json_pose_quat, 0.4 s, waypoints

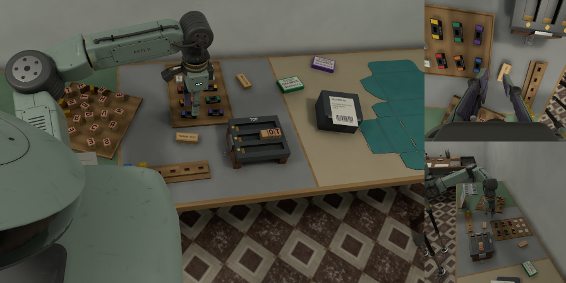R 654 -262 119, -1 -1 -100, -98 -17 1, 31. Base. Camera -33 -188 865, 59 -12 -80, -11 -99 7
{"arm": {"position": [0.654, -0.262, 0.119], "rotation": [0.005, 0.766, -0.642, 0.000], "gripper": 0.031}, "base": [0.000, 0.000, 0.000]}

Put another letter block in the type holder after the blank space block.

{"arm": {"position": [0.712, -0.122, 0.119], "rotation": [0.002, 0.791, -0.612, -0.001]}}
